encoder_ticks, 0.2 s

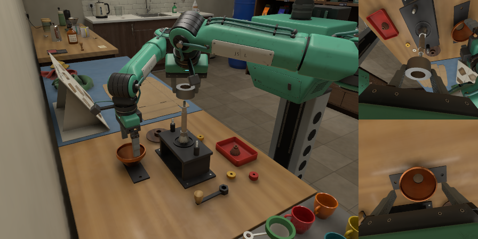R joints 91 11 -101 54 -82 82 -134, 757 -78 90, -1 1 -100, -8 -100 0, 110. L joints 103 25 -91 81 128 -84 112, 600 16 286, -28 -41 -87, 83 -56 1, 56. Torso joints 626. Base. Camera 1009 592 568, -49 -73 -48, -83 55 1
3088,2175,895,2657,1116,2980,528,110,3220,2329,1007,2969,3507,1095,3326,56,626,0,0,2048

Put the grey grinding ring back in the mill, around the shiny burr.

3088,2173,895,2655,1117,2981,527,110,3198,2333,1002,2977,3490,1112,3318,46,626,0,0,2048
